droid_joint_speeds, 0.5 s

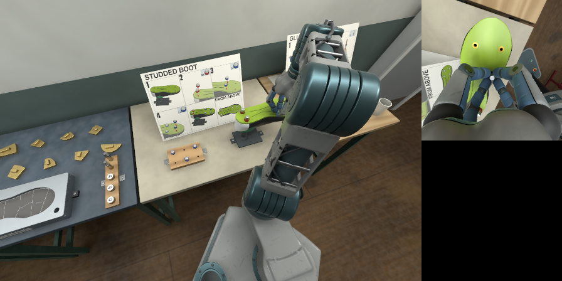R joints -42 35 8 100 -1 73 173, 537 150 988, 0 0 -100, -97 -24 0, 15, tips 0 -16 157, 17 0 157, 0 18 158, -15 0 157. Torso joints 535. Base. Head 25 57. Camera 3 193 1493, 49 23 -84, 43 -90 0

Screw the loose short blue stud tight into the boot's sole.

[-0.07, 0.10, 0.00, -0.18, -0.01, 0.18, -0.02, 0.77, 0.000, -0.033, 0.005, 0.036, 0.000, 0.007, 0.000, 0.038, 0.006, -0.039, 0.000, 0.007, 0.001, 0.000, 0.000, 0.000, 0.00, 0.00]
